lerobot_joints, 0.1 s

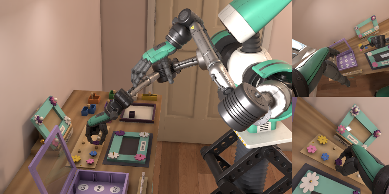R joints 68 30 -75 88 29 -77 75, 602 -99 841, 3 1 -100, 97 -26 3, 10, tips 15 29 124, 16 65 125, 7 43 64, -10 41 58, -21 40 52. L joints 110 49 -63 122 81 -105 68, 419 125 1188, 0 0 -100, -100 0 0, 96, tips 15 12 123, 21 -106 124, 4 -106 125, -13 -107 122, -28 -104 102. Torso joints 251. Camera 616 1190 1617, -15 -90 -41, -99 15 2
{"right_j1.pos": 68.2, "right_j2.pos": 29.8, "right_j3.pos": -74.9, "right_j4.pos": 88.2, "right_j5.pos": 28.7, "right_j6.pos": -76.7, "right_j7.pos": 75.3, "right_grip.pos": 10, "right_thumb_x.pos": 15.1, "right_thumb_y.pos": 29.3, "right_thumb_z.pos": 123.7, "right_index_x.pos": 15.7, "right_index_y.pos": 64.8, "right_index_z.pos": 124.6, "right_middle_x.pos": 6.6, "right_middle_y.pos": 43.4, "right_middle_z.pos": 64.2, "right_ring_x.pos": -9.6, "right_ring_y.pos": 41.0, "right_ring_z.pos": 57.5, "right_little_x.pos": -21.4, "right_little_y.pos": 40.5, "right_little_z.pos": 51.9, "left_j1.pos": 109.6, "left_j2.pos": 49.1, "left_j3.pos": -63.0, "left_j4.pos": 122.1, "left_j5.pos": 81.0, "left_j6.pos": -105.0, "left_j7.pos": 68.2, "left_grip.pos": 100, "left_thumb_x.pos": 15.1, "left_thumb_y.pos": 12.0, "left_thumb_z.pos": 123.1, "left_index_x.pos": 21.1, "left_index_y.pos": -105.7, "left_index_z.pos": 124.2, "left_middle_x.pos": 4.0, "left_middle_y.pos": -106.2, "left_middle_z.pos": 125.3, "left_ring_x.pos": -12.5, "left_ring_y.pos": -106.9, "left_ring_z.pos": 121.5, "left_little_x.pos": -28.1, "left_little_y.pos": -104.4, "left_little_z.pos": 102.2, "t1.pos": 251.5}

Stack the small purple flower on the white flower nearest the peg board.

{"right_j1.pos": 68.9, "right_j2.pos": 29.3, "right_j3.pos": -74.3, "right_j4.pos": 92.5, "right_j5.pos": 28.9, "right_j6.pos": -81.1, "right_j7.pos": 76.4, "right_grip.pos": 0, "right_thumb_x.pos": 16.2, "right_thumb_y.pos": 42.2, "right_thumb_z.pos": 119.9, "right_index_x.pos": 17.4, "right_index_y.pos": 52.5, "right_index_z.pos": 121.0, "right_middle_x.pos": 6.6, "right_middle_y.pos": 44.4, "right_middle_z.pos": 63.4, "right_ring_x.pos": -10.6, "right_ring_y.pos": 42.0, "right_ring_z.pos": 56.6, "right_little_x.pos": -21.3, "right_little_y.pos": 41.0, "right_little_z.pos": 51.4, "left_j1.pos": 109.6, "left_j2.pos": 49.1, "left_j3.pos": -63.0, "left_j4.pos": 122.1, "left_j5.pos": 81.0, "left_j6.pos": -105.0, "left_j7.pos": 68.2, "left_grip.pos": 100, "left_thumb_x.pos": 15.1, "left_thumb_y.pos": 12.0, "left_thumb_z.pos": 123.1, "left_index_x.pos": 21.1, "left_index_y.pos": -105.7, "left_index_z.pos": 124.2, "left_middle_x.pos": 4.0, "left_middle_y.pos": -106.2, "left_middle_z.pos": 125.3, "left_ring_x.pos": -12.5, "left_ring_y.pos": -106.9, "left_ring_z.pos": 121.5, "left_little_x.pos": -28.1, "left_little_y.pos": -104.4, "left_little_z.pos": 102.2, "t1.pos": 251.5}
